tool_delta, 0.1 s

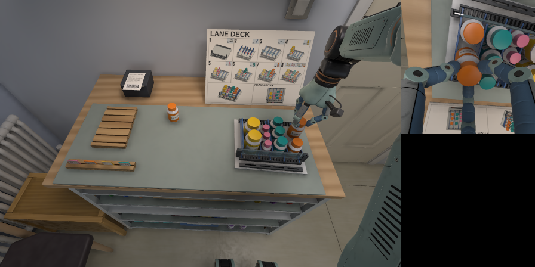R 334 503 416, -5 99 -11, -92 -1 39, 28, tips 0 -20 146, 20 12 146, -19 12 146. Base. Head 3 54. Camera 1512, 0 81 59, 100 0 0

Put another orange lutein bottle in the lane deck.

R500500512499502500486t500512495i486492494m514491493 B500500500
